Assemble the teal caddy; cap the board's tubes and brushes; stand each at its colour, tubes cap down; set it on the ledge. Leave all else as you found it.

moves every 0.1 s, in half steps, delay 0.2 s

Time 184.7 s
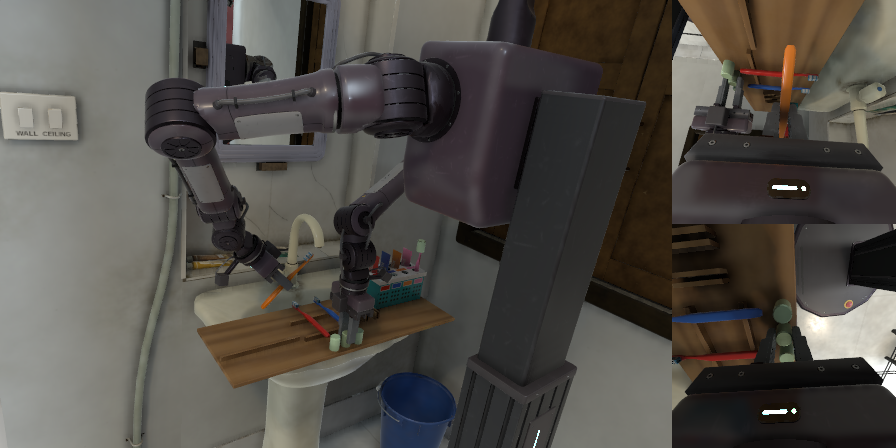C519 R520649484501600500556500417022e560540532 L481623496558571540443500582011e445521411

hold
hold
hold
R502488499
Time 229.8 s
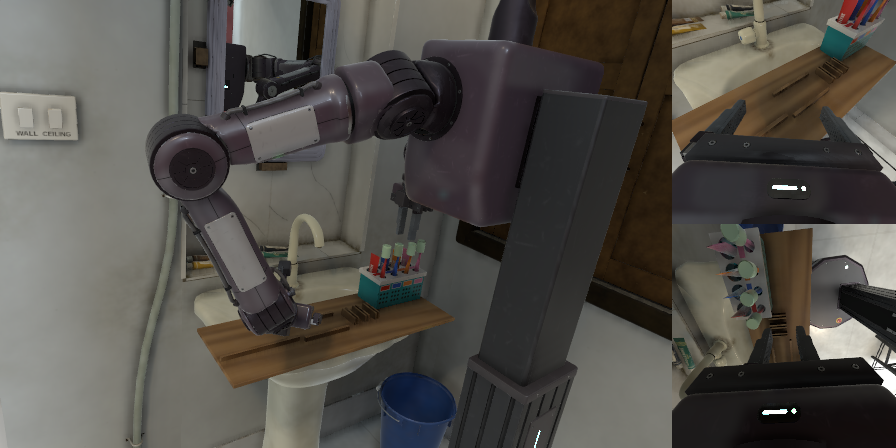C519 R553595526499600500556500417034e612496560 L487631477514550585599500484108e453530393

B502504461
B503505451
B503506443
B504507436
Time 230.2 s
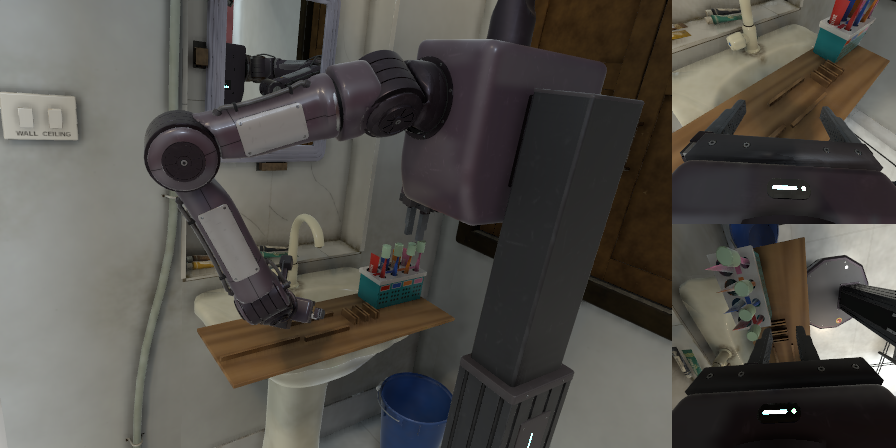C519 R561595528499600500546500411034e623496555 L490631486524550583596500472108e446530406

B504508430
B505508426
B505508423
B505508423
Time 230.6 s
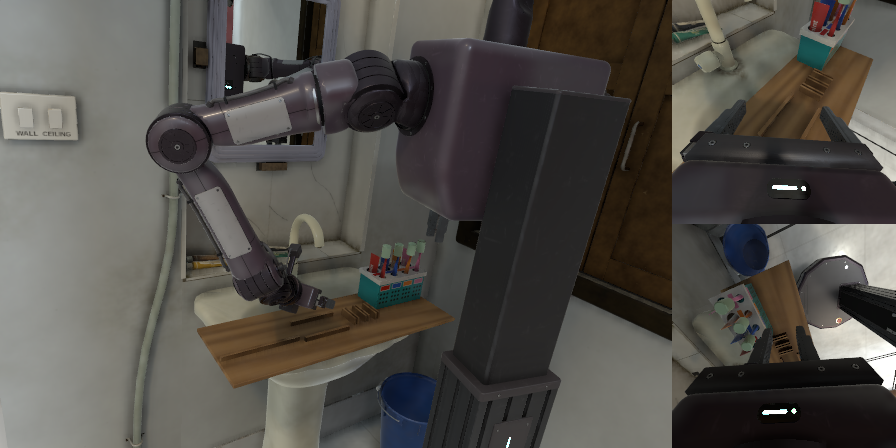C519 R576595529499600500527500404034e643496541 L498631503541550576588500453108e438530434

R503500498 B504508424
B504508428
B504507433
B504507439
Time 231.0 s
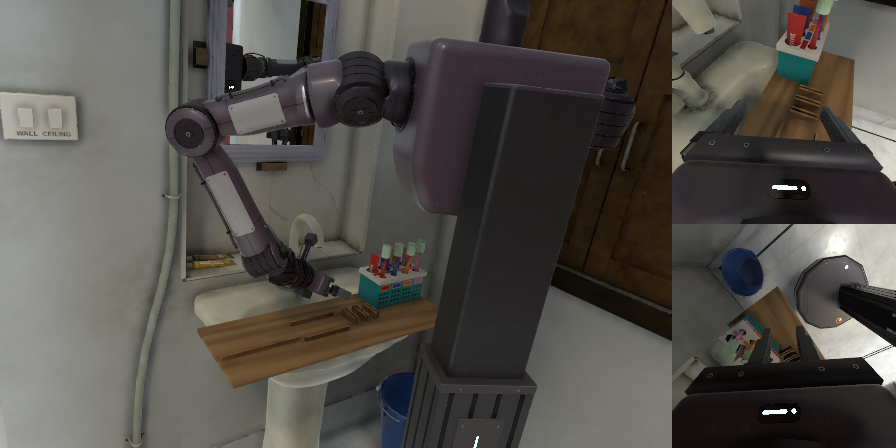C519 R593595525499600500504500400034e661496522 L511631518557550565575500434108e437530465

B503506446
B502505456
B502503466
B501502477
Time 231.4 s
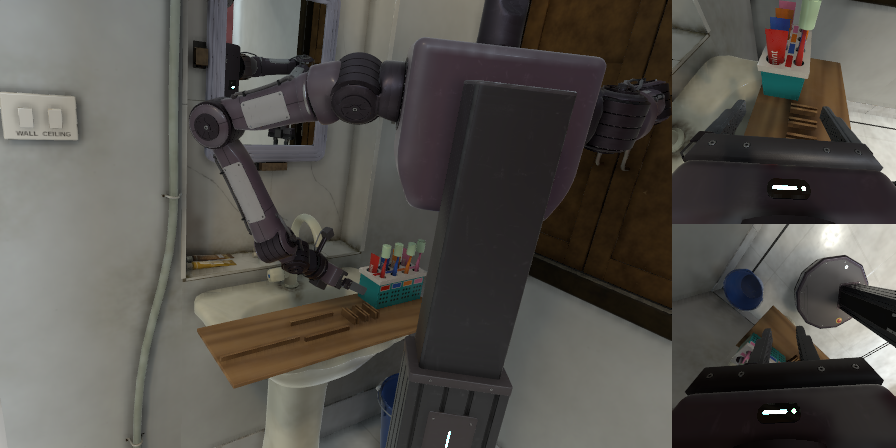C519 R604595521499600500487500401034e671496506 L522631528567550554563500422108e440530487

B501501489
hold
hold
hold
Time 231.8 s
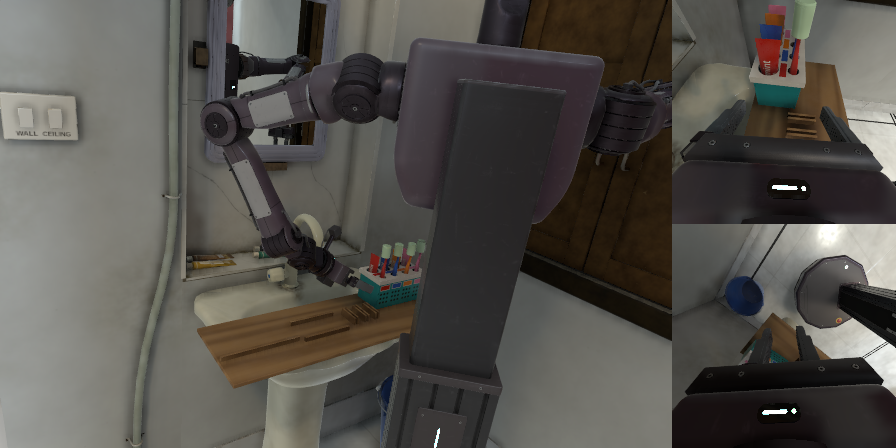C519 R607595519499600501482500402034e673496502 L526631530570550551559500419108e442530493

hold
hold
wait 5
L506502505
L514506512500502500500
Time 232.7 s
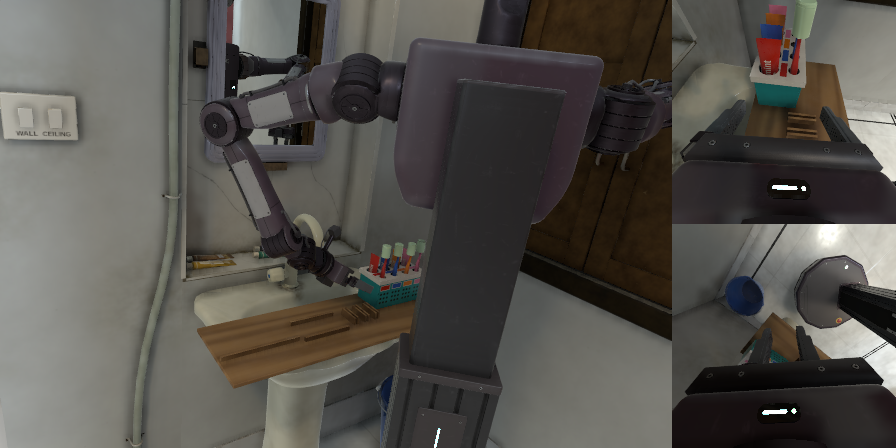C519 R607595519499600500482500402034e673496502 L525631530570550551559500419108e442530493

L523514525
L532520536500504500500
L538524539
L543526538500504500500
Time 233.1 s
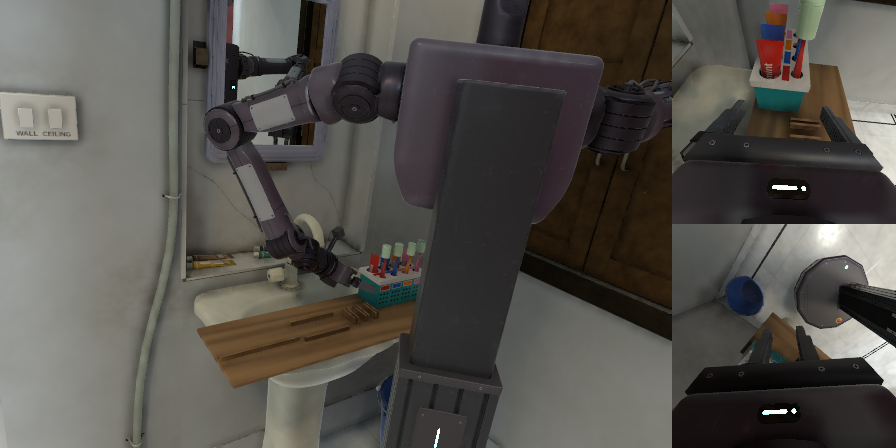C519 R607595519499600500482500402034e673496502 L530634535571550550558500418108e445534496

L548528534
L548530532
L543528525
L538524522
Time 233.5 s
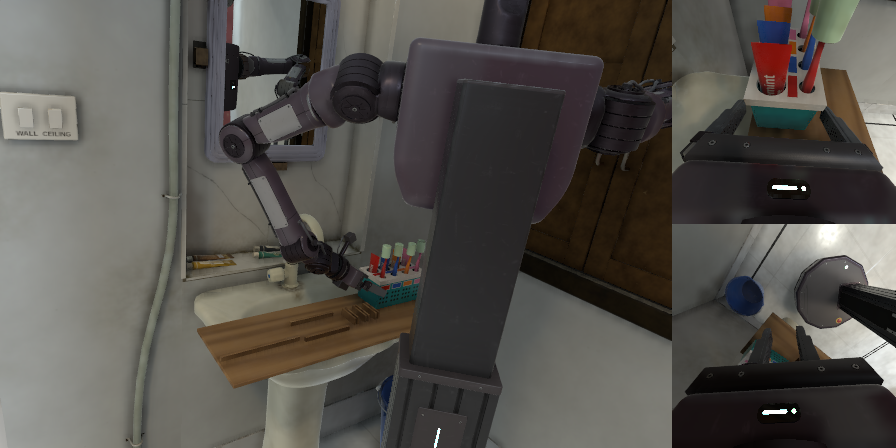C519 R607595519499600500482500402034e673496502 L540641544572550548556500417108e452542502

L525516514
L513508508
L506502501
L502500499
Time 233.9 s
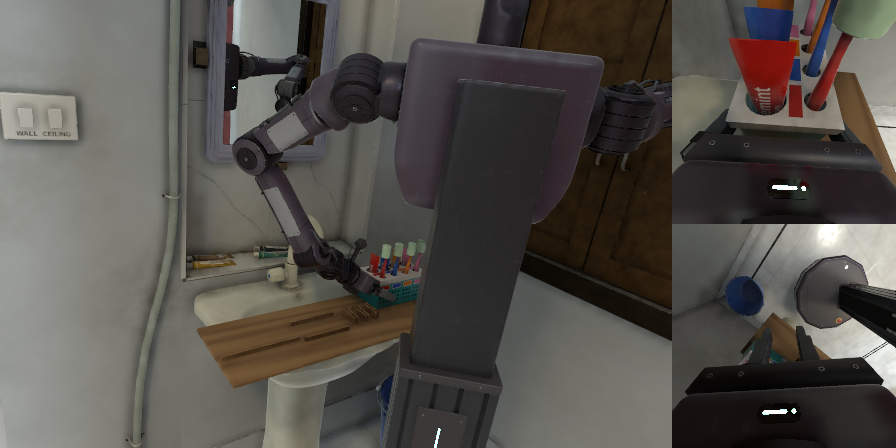C519 R607595519499600500482500402034e673496502 L546645548572550549556500417108e457546505

hold
L499500498500500500474
hold
L500498497
hold
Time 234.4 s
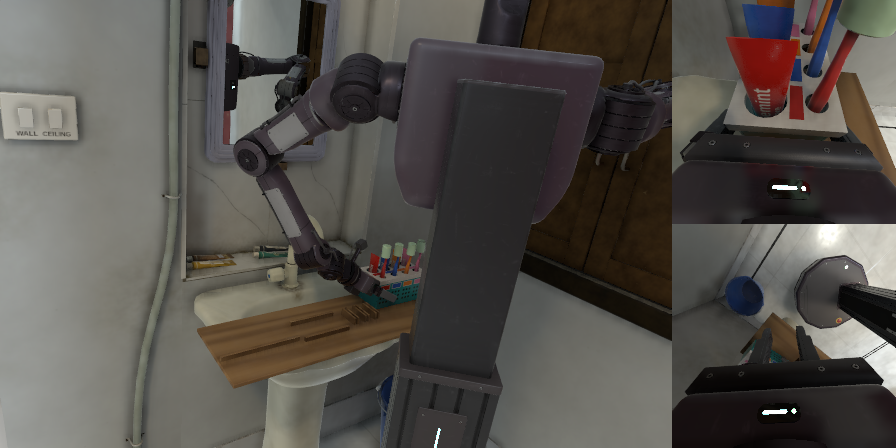C519 R607595519499600500482500402034e673496502 L546645548572550549556500417106e458546505

hold
hold
hold
L502498499500500500493
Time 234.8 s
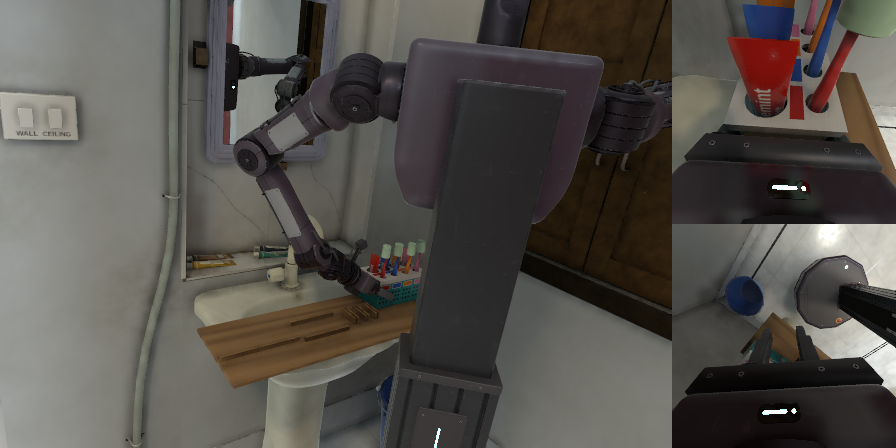C519 R607595519499600500482500402034e673496502 L546645548572550549556500417088e458546505

L502498499500500500504
hold
hold
hold
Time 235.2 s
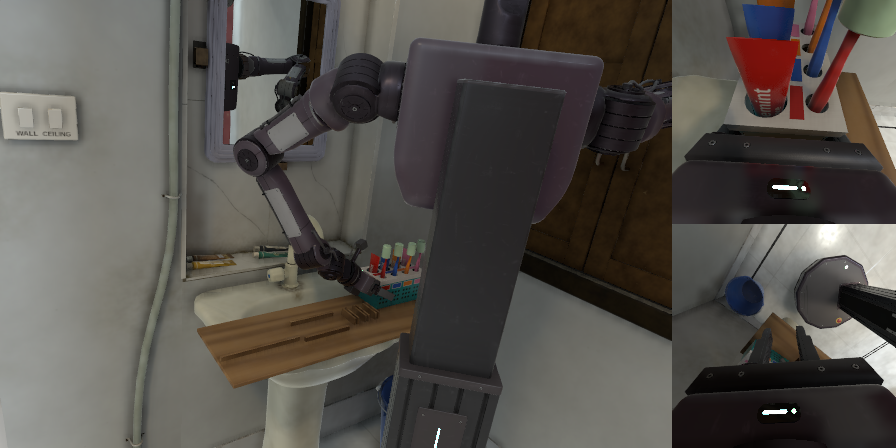C519 R607595519499600500482500402034e673496502 L546645548572550549556500417088e458546505

hold
hold
hold
L500490497
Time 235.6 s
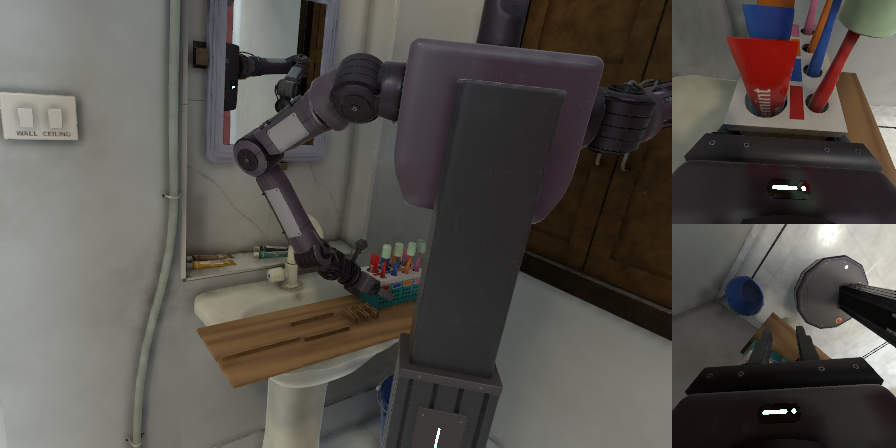C519 R607595519499600500482500402034e673496502 L546645548572550549556500417088e458546505

L500478497
L504454495
L509432488503500498500
L510410480e466452495
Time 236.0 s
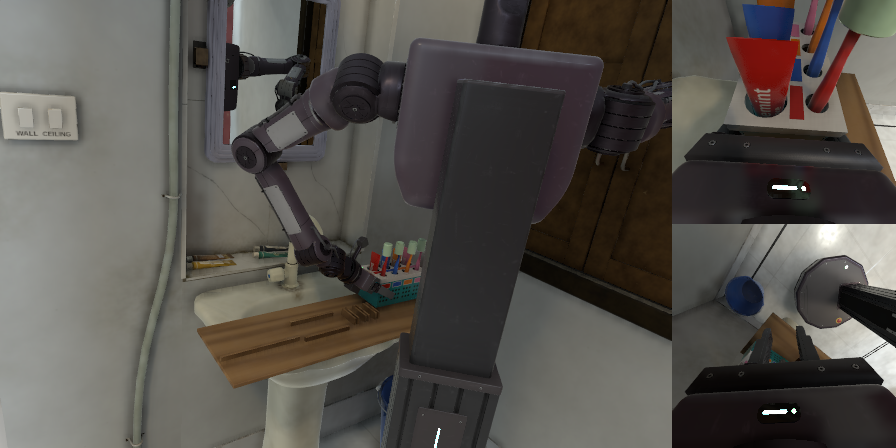C519 R607595519499600500482500402034e673496502 L546641547571551548556499417088e455543505

L508398477
L499392486
L486394498
L471400519
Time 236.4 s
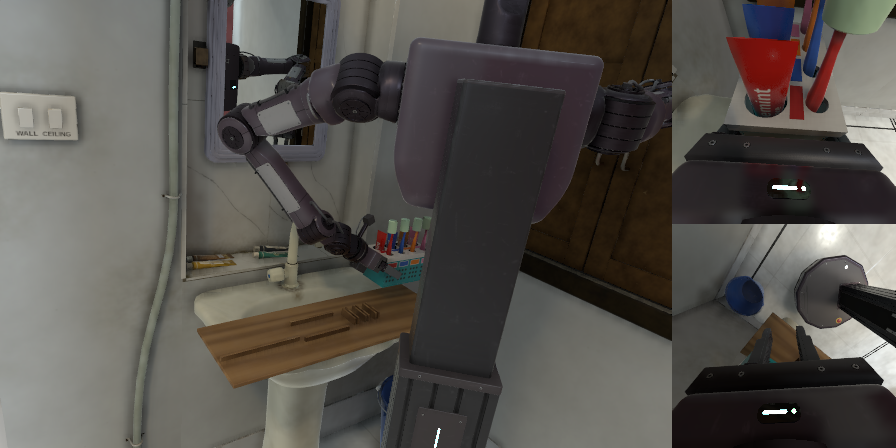C519 R607595519499600500482500402034e673496502 L547621544571552548556500417088e446531501

L458410534
L448422551
L441436561
L437450569
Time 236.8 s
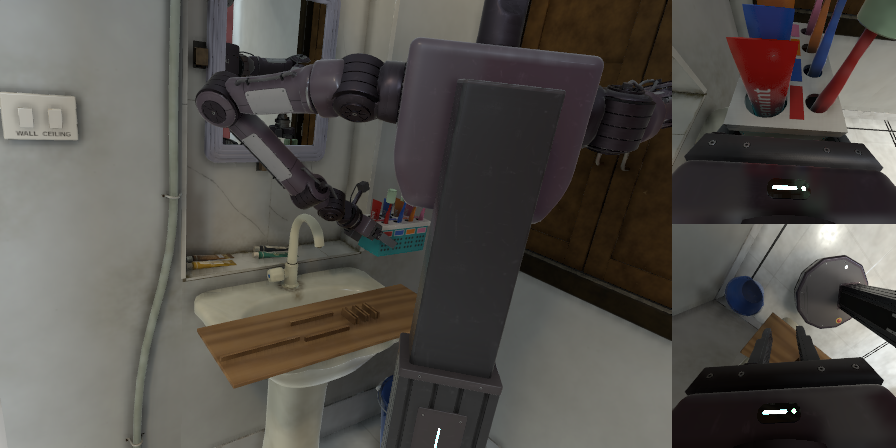C519 R607595519499600500482500402034e673496502 L538602550571551548556500417088e438516491

L436462575
L436472582
L440482584
L443496581
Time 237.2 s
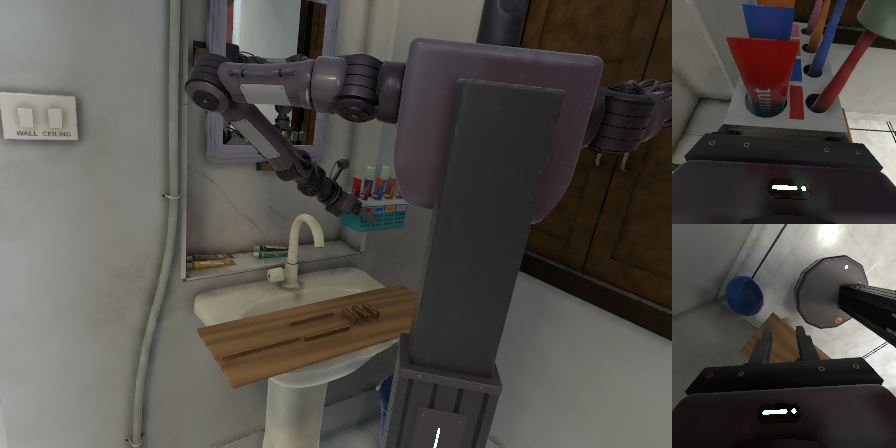C519 R607595519499600500482500402034e673496502 L523594567571551548556500417088e436511487

L445506580503498498500
L450518577
L453530574503500498500e526524555
L457546564
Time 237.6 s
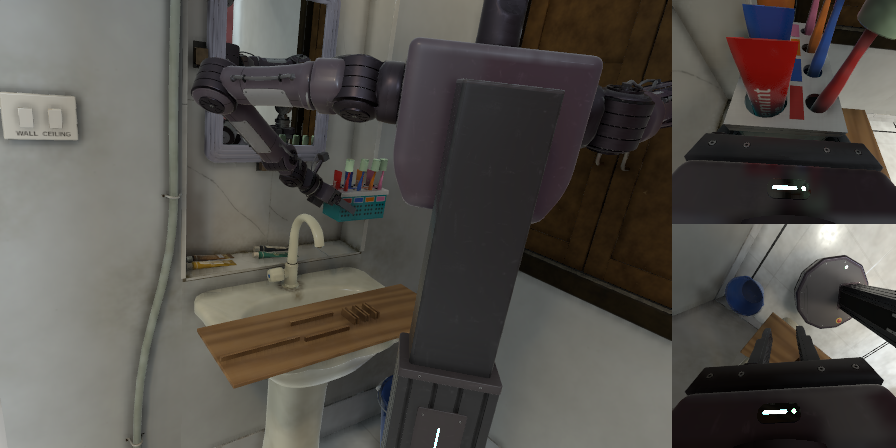C519 R607595519499600500482500402034e673496502 L511596585572550548556500417088e438514493

L461556558
L469570545
L476578535502498499500
L482582523
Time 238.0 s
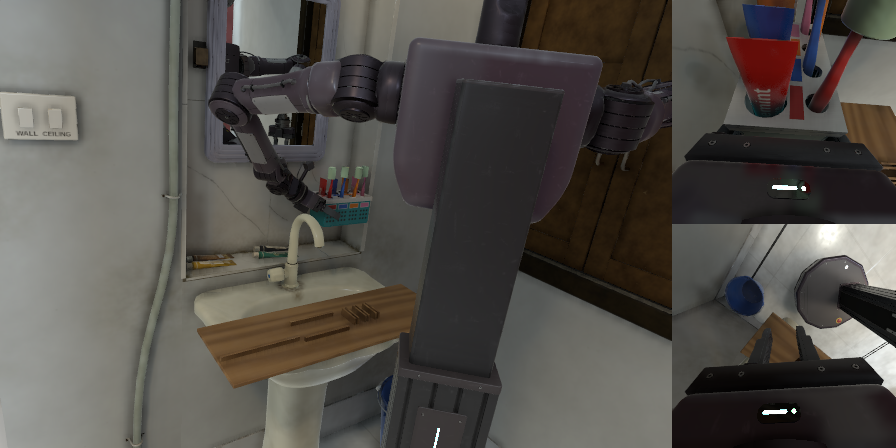C519 R607595519499600500482500402034e673496502 L502609599572550548556500417088e445522505

L489580513
L496560505
L499536498
L499512498
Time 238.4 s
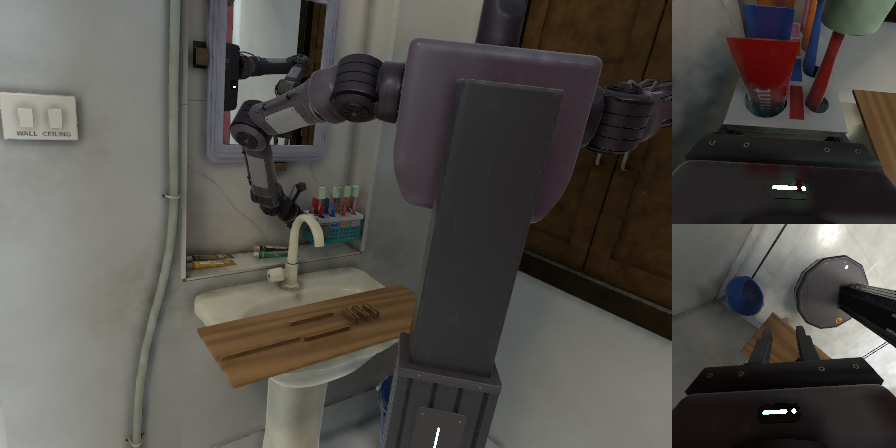C519 R607595519499600500482500402034e673496502 L499627603572550548556499417088e455535512

hold
hold
hold
hold
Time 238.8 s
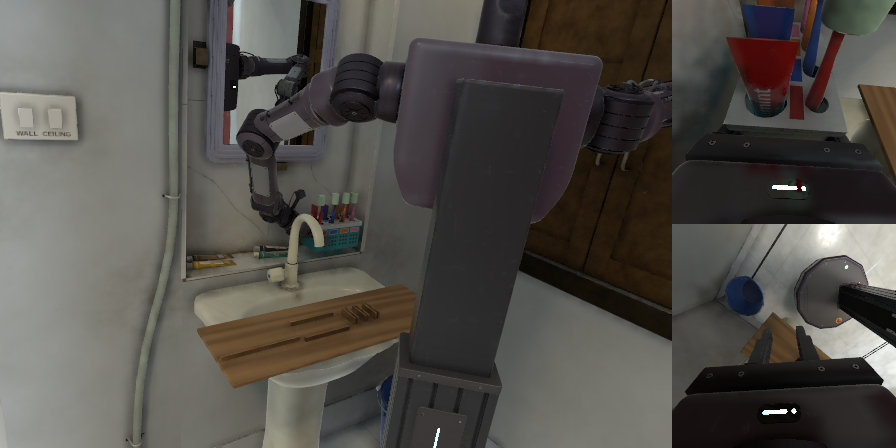C519 R607595519499600500482500402034e673496502 L498629603572550549556500417088e457537512

hold
hold
L502490499
hold
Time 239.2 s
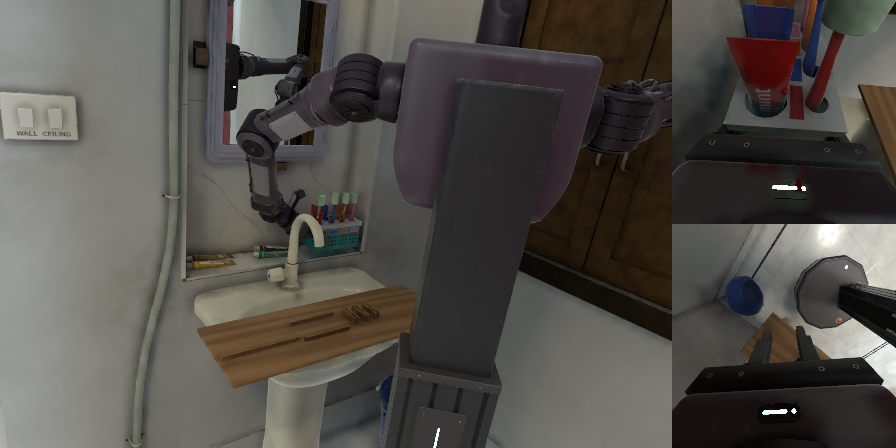C519 R607595519499600500482500402034e673496502 L498629603572550549556500417088e457537512

hold
hold
L500498497502500496500
L499504498
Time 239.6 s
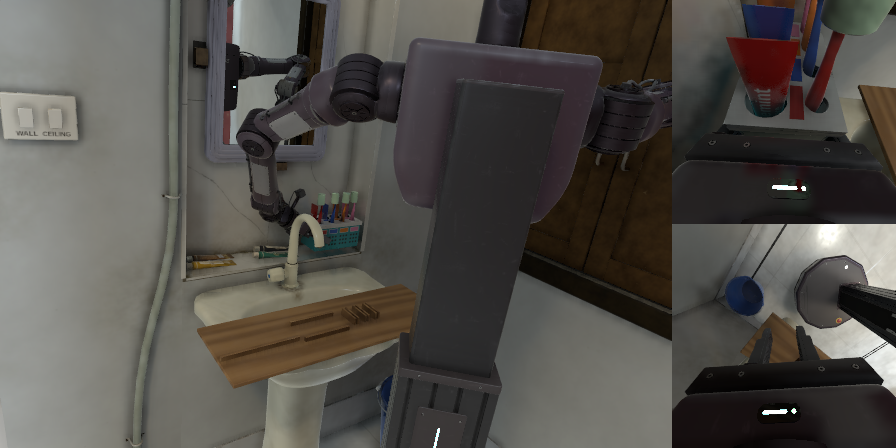C519 R607595519499600500482500402034e673496502 L498629603572550549556500417088e457537512

L498512501503502498500
L500516503
L501516502
L500512500
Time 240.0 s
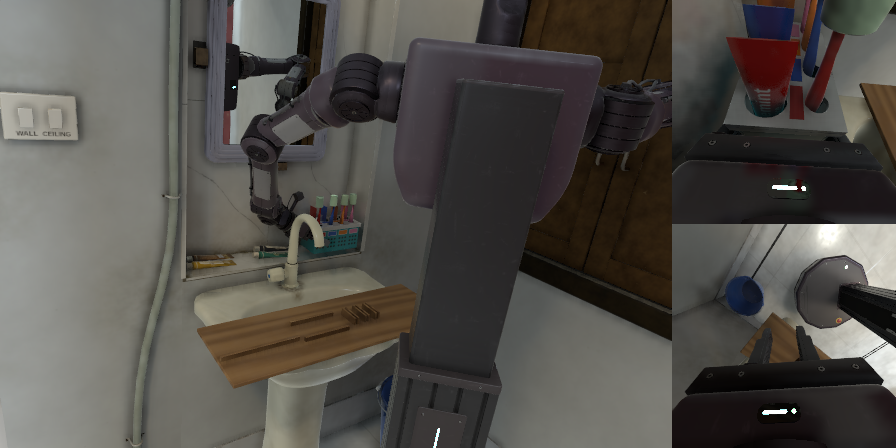C519 R607595519499600500482500402034e673496502 L498633604573549548555500417088e461542513

L500506497
L503502498500500500510
L502502496500500500507
hold
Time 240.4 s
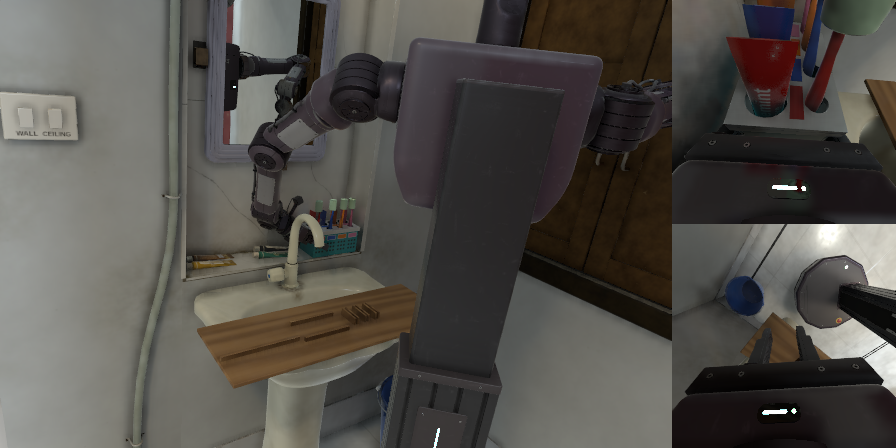C519 R607595519499600501482500402034e673496502 L497635604572550548556500417088e464544514

hold
hold
hold
hold
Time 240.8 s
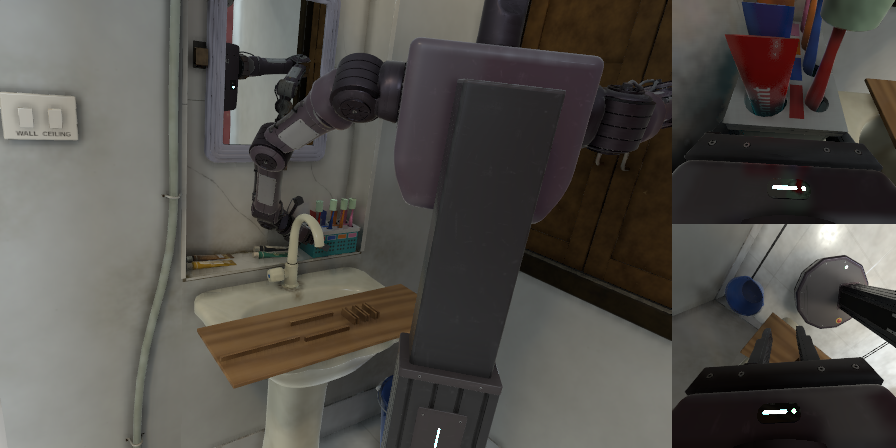C519 R607595519499600500482500402034e673496502 L497636604572550548556500417095e464545514

hold
L502496496
hold
L502498496
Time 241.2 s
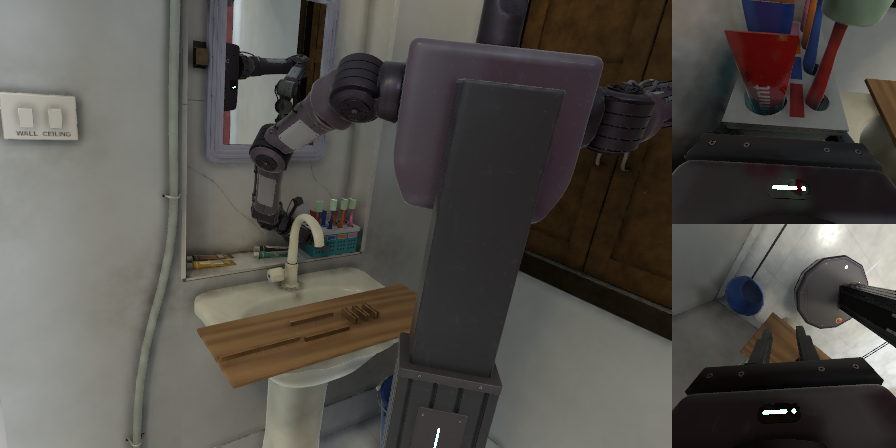C519 R607595519499600500482500402034e673496502 L498636604572549548556500417095e464545514

hold
hold
hold
hold
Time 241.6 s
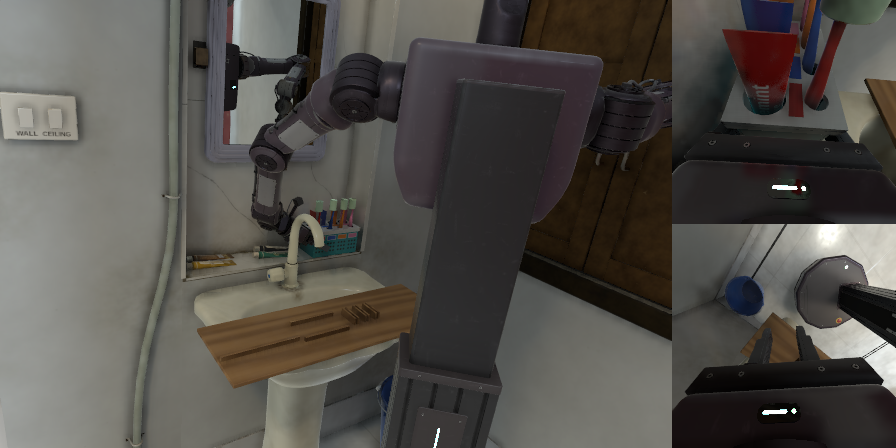C519 R607595519499600500482500402034e673496502 L498636604572549548556500417095e464545514

L494492492
L482484486
L465472476
L455462466
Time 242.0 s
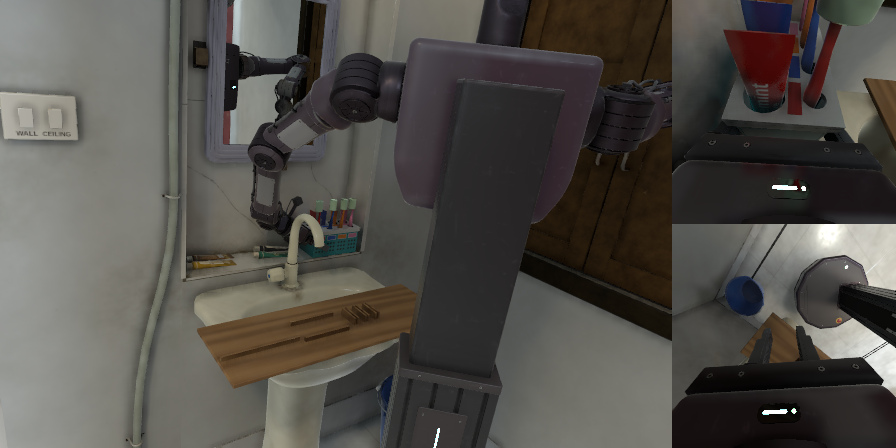C519 R607595519499600500482500402034e673496502 L496634603572549548556500417095e462543513

L452450461
L457440462
L472426466
L487416475
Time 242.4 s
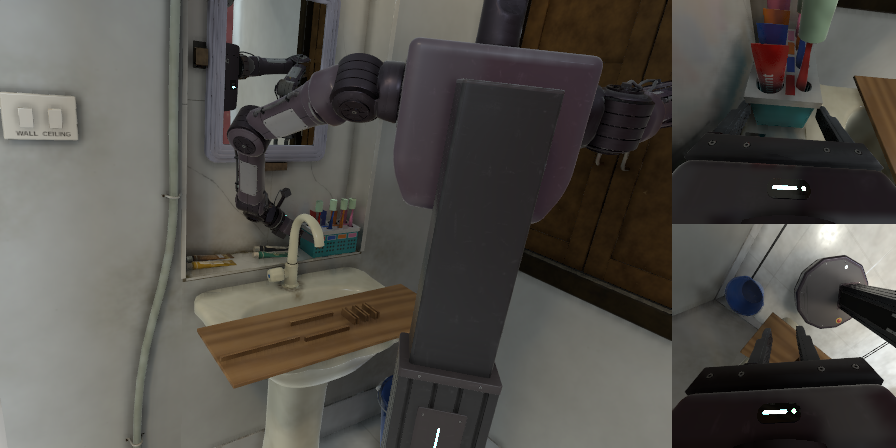C519 R607595519499600500483500402034e673496502 L486625595572550548556499417095e450532506

L497434480
L502456489
L502478496
hold
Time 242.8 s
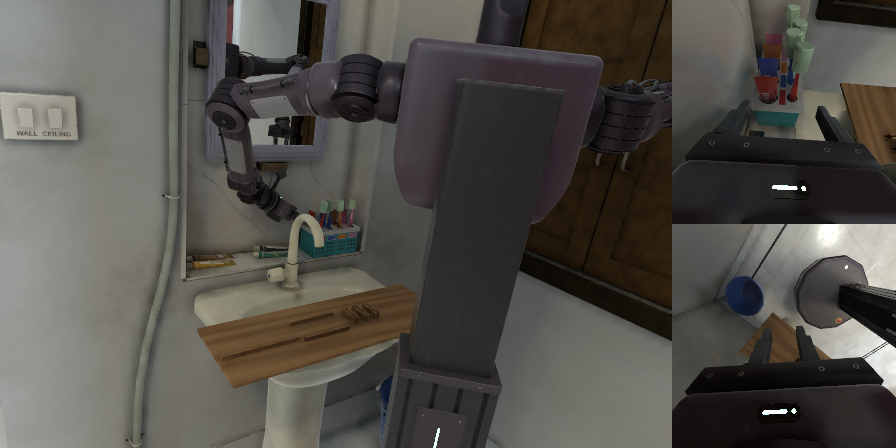C519 R607595519499600500482500402034e673496502 L484611591572549548556500417095e442521499

hold
hold
hold
hold
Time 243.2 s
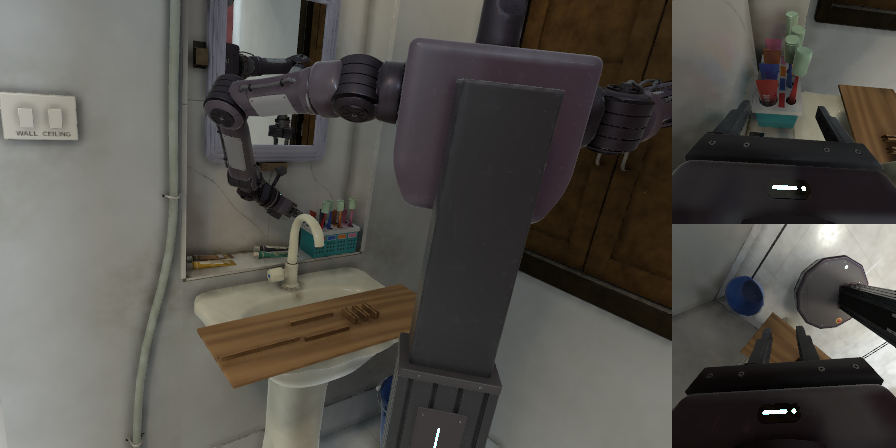C519 R607595519499600500482500402034e673496502 L484610591572549548556500417095e442520499

hold
hold
hold
hold
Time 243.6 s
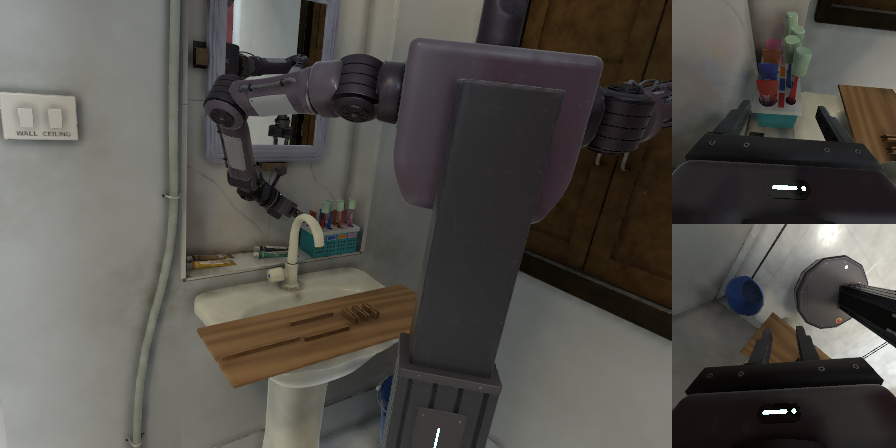C519 R607595519499600500482500402034e673496502 L484610591572549548556500417095e442520499

hold
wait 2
L506498501502500499484
L508500504
L510504510502498496500
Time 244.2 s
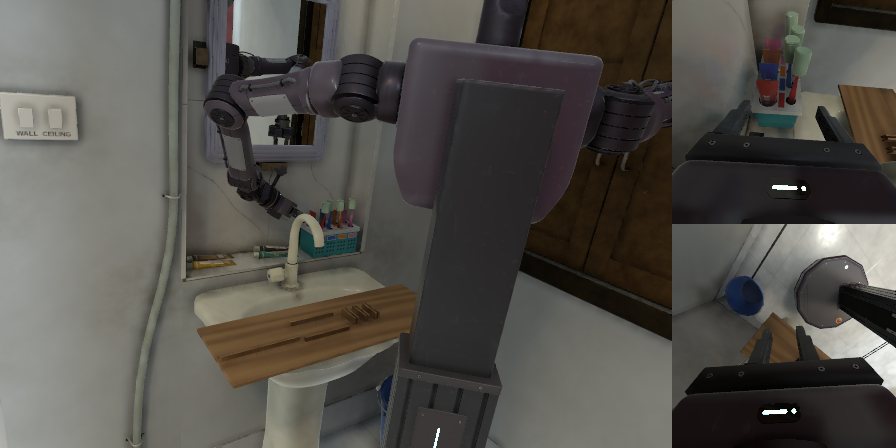C519 R607595519499600500482500402034e673496502 L484610592573549548556500417095e442521499

L513508515505498494500
L517510517507498492500
L517508517505498494500
L523506518504498495500
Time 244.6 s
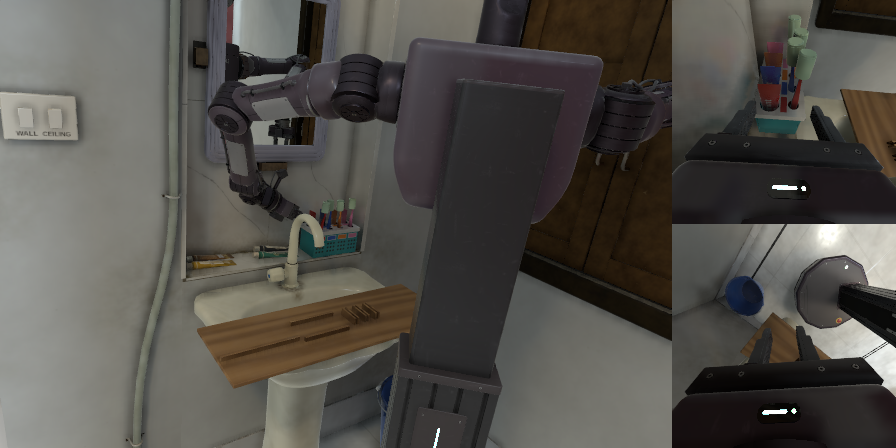C519 R607595519499600500482500402034e673496502 L486612595574544551556500417079e444525502

L527508520504498495500
L535506524
L542506526
L546504528
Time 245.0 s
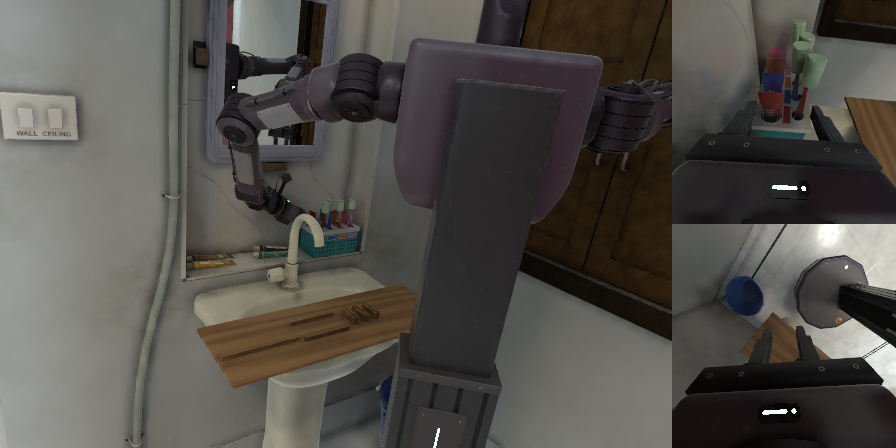C519 R607595519499600500482500402034e673496502 L492614600575540552557500418079e448530505

L545506527
L539504523
L532502516
L523500511
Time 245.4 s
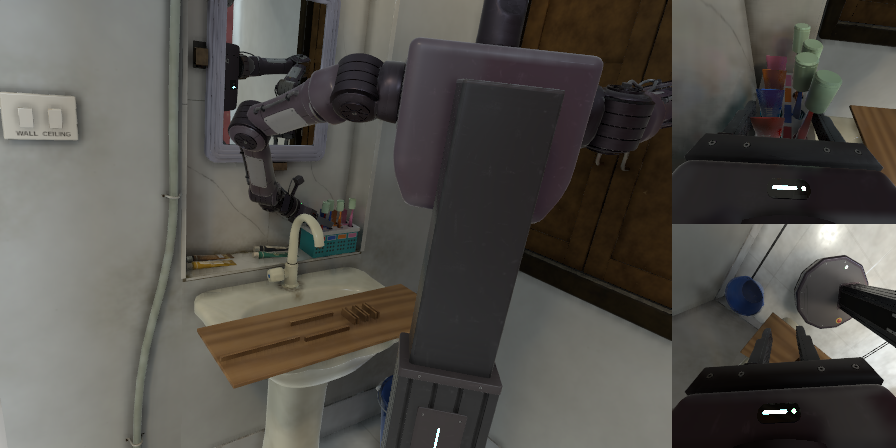C519 R607595519499600500482500402034e673496502 L501616607575540552557500418079e454534511

L514500505
L506498501
hold
hold
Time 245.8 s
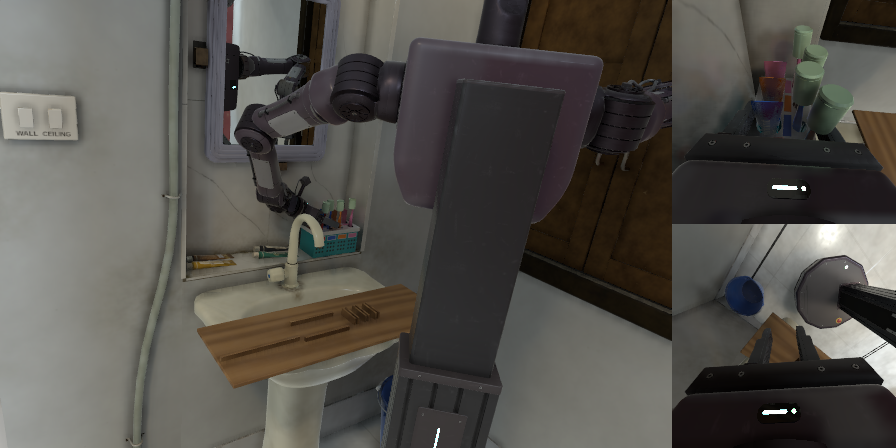C519 R607595519499600500482500402034e673496502 L504617609575540552557500418079e455535512

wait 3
L503500498
L503502498
L502504499
L500506497
L502506496
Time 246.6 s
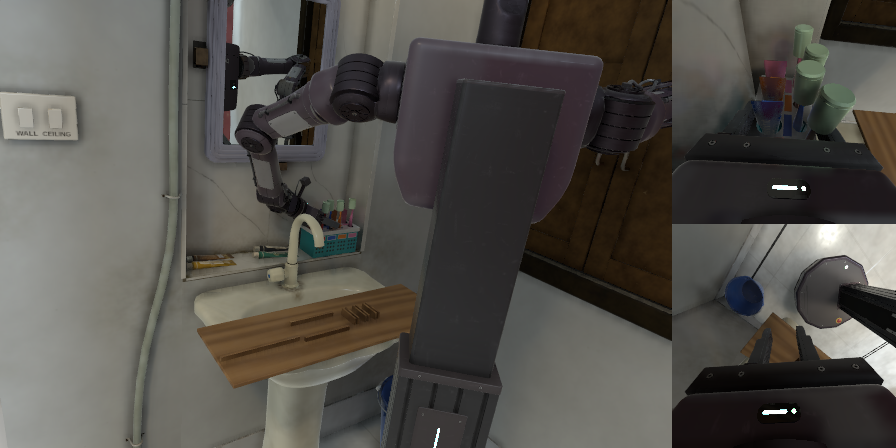C519 R607595519499600500482500402034e673496502 L504617609575541552557500418079e456535512

L502504496
L502506496
L502508496
L500510497
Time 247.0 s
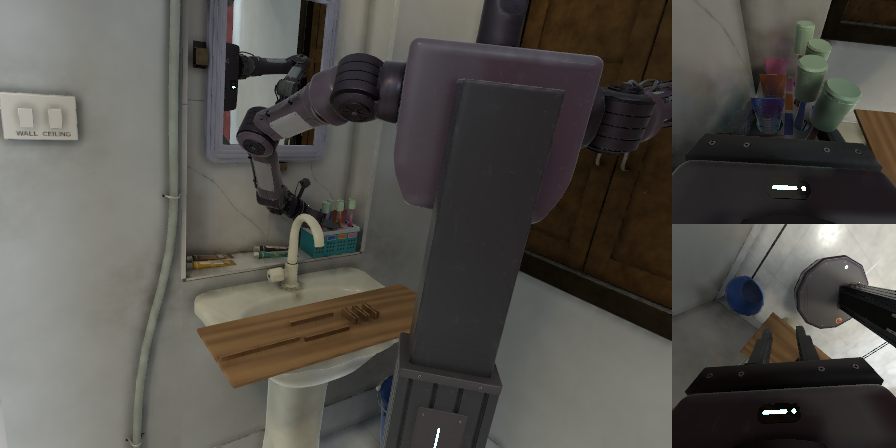C519 R607595519499600501482500402034e673496502 L504618609575540553557500418079e457536513

L499512496
L498514494
L500516493
L500518493
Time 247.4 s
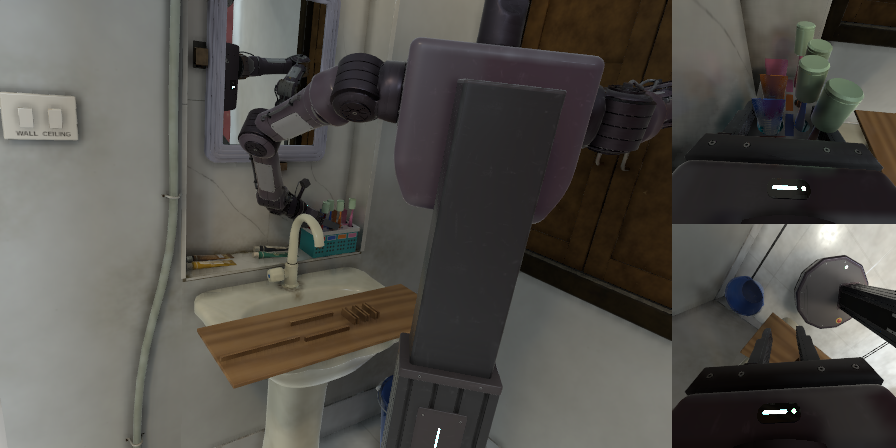C519 R607595519499600501482500402034e673496502 L504618609575539553557500418079e458537513

L501520494
L500522493
L500524493
L498526491
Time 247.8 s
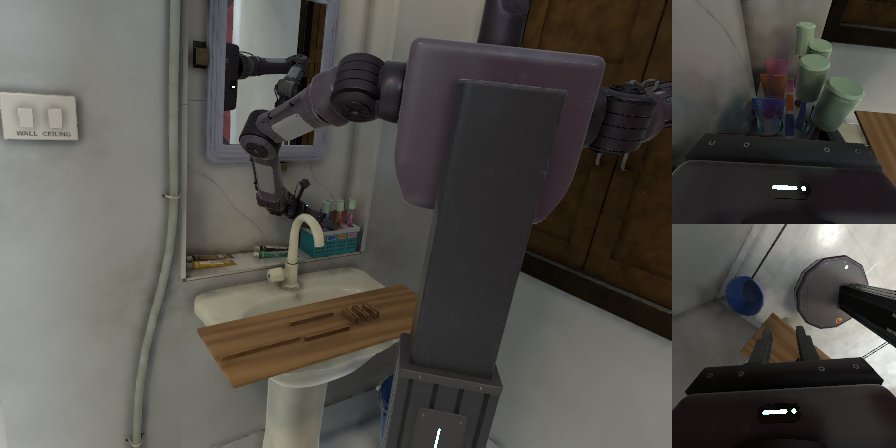C519 R607595519499600501482500402034e673496502 L505618609576538553557500418079e458538513

L498528491
L497530490
L497532490
L497534490
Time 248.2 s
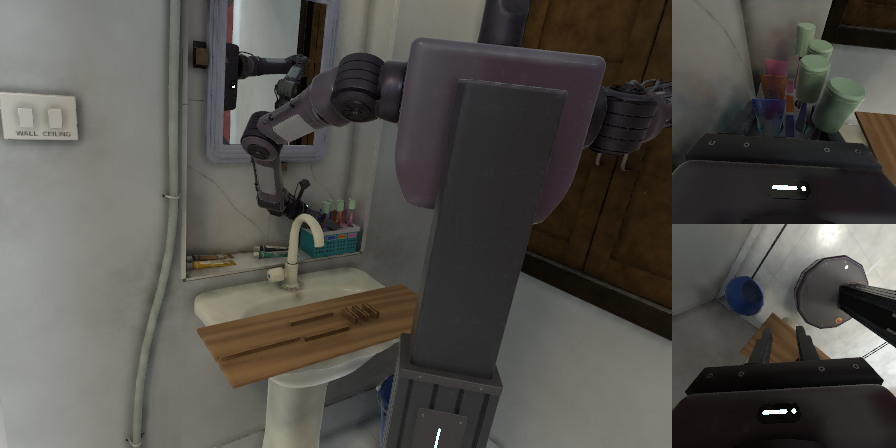C519 R607595519499600501482500402034e673496502 L505618610576537553557500418079e459539513

L497536490
L497538490
L497540490
hold
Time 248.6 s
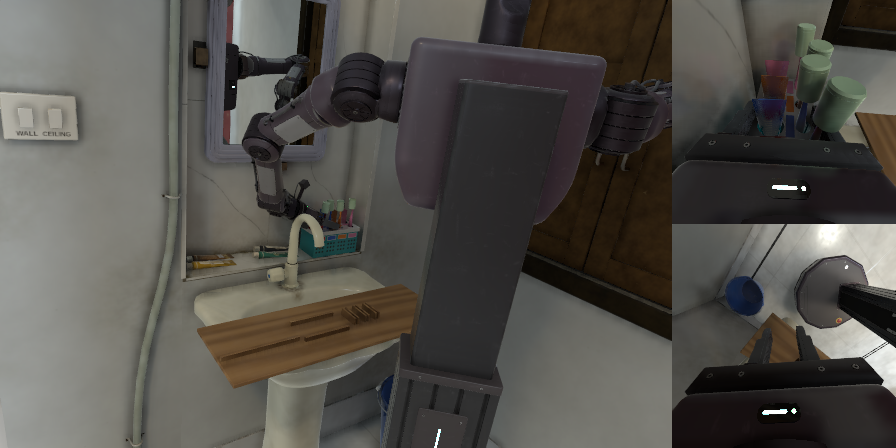C519 R607595519499600501482500402034e673496502 L505618610576536554557500418079e460540513

hold
hold
L498538487
L498536487
L498530487
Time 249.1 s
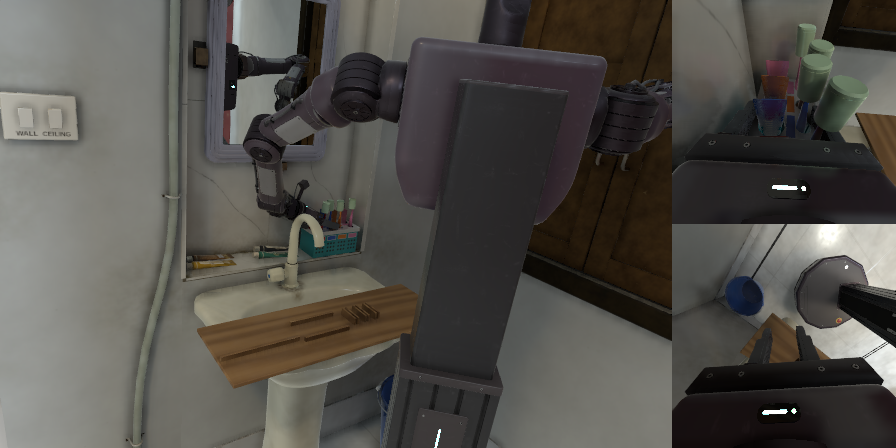C519 R607595519499600501482500402034e673496502 L505618610576536554557501418079e460540513

L498522487
L496516488
L496508491495500506513
L497500490
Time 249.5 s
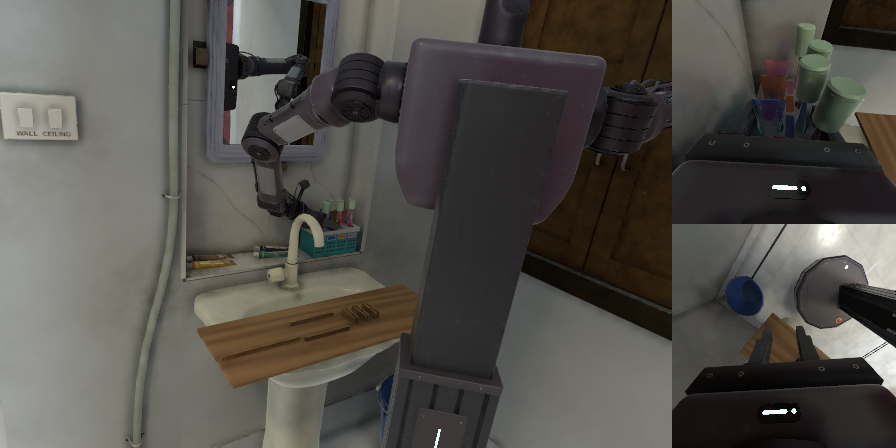C519 R607595519499600500482500402034e673496502 L505618610576537553557500418079e458538513

L498494491
L498488494
L498482494
L497486492
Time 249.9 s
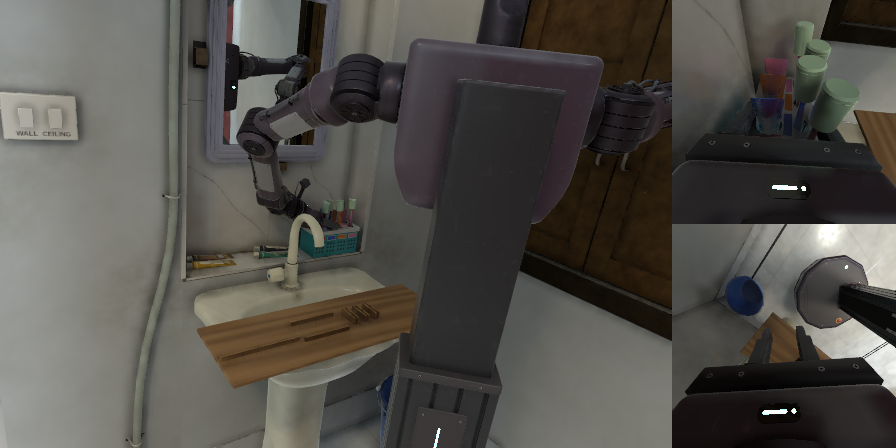C519 R607595519499600500483500402034e673496502 L504618609575540553557500418091e456535512

L492490493
L487492489
L481492484
L471492477
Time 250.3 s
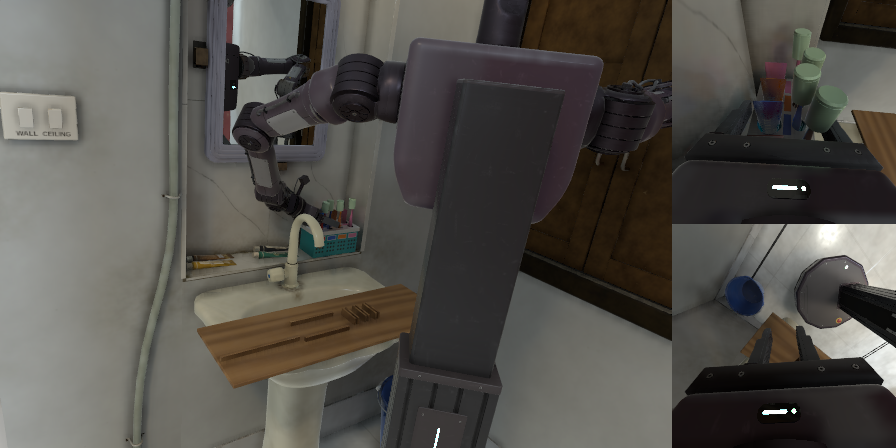C519 R607595519499600501482500402034e673496502 L503615608575540553557500418092e454533511

L463492470
L456490468
L456490468
L456488468
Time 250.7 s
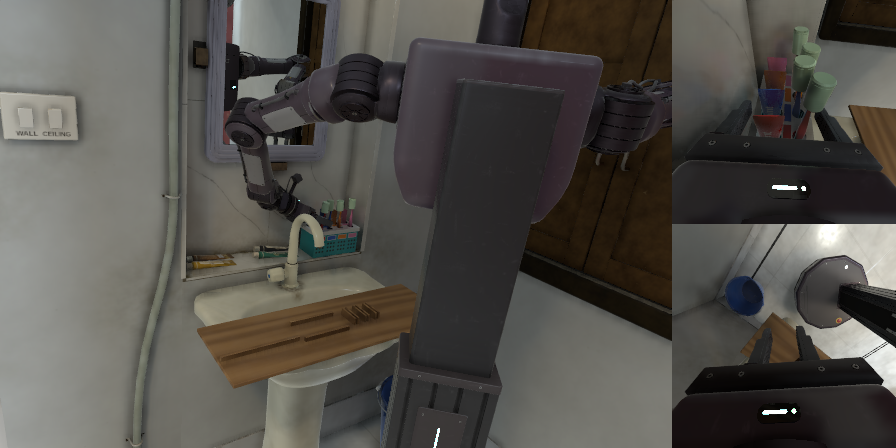C519 R607595519499600500482500402034e673496502 L495614603575540553557500418092e449530506

L456482468
L457478469
L460478470
L472480476
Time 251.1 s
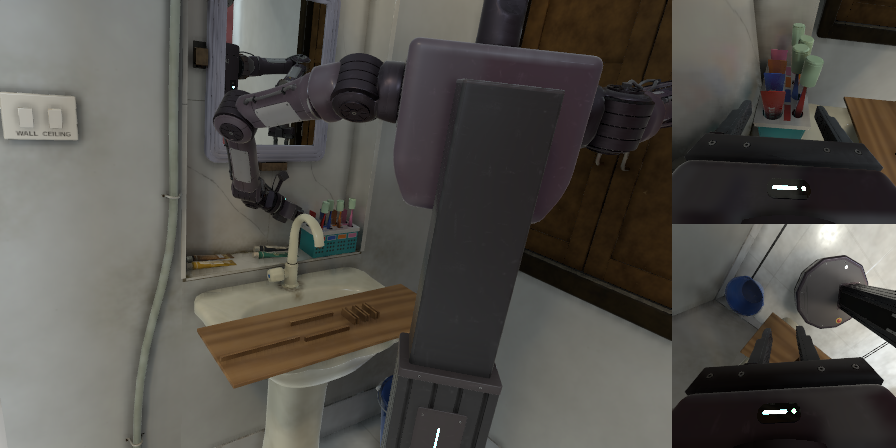C519 R607595519499600500482500402034e673496502 L485611596575540553558500418092e444526500

L484486485
hold
L500498497
hold
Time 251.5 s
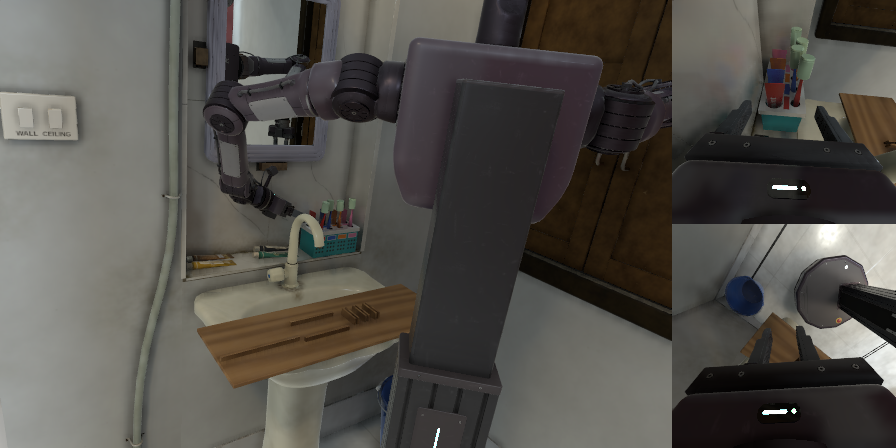C519 R607595519499600500482500402034e673496502 L480608592575540553557500418092e442523497

hold
hold
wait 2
L500498500
hold
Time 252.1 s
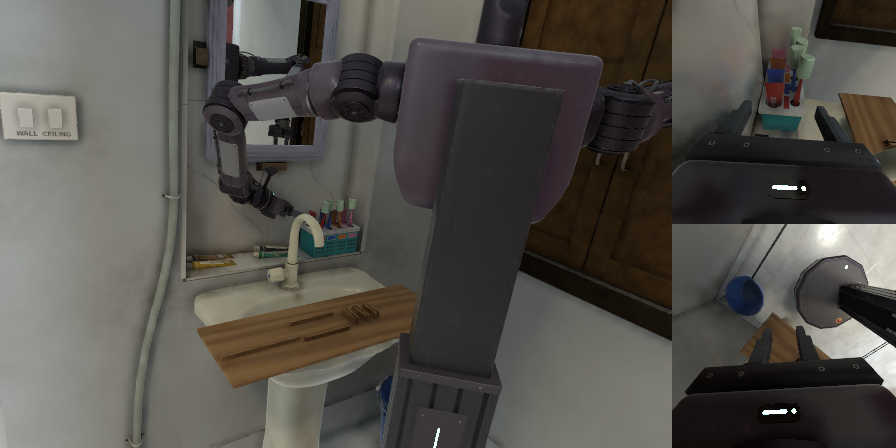C519 R607595519499600500482500402034e673496502 L480608592575540552557500418092e442523497

hold
hold
hold
hold
